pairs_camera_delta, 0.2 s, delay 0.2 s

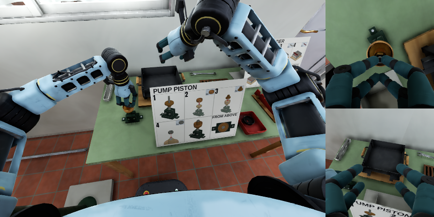R 32 -197 408, -26 -12 96, 93 -28 22, 57, tips 19 -37 131, 19 37 131, -19 37 131, -19 -37 131. L -162 -26 556, -1 60 80, 35 -75 56, 3, tips 20 10 128, 19 -9 128, -19 -6 131, -19 4 131. Base. Camera 1378, 0 -60 -80

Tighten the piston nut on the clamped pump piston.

R: position x=+0 y=-1 z=+1 rotation rx=-0.1 ry=+0.0 rz=+0.0 grip=+1 thumb thumb_x=+0 thumb_y=+0 thumb_z=+0 index index_x=+0 index_y=+0 index_z=+0 middle middle_x=+0 middle_y=+0 middle_z=+0 ring ring_x=+0 ring_y=-1 ring_z=+0 | L: position x=-1 y=+6 z=+5 rotation rx=-0.5 ry=+3.5 rz=+3.8 grip=-3 thumb thumb_x=-1 thumb_y=-13 thumb_z=-6 index index_x=+0 index_y=+21 index_z=-12 middle middle_x=+0 middle_y=+28 middle_z=-19 ring ring_x=+0 ring_y=-29 ring_z=-20 | base forward=+0 left=+0 turn_left=+0.0
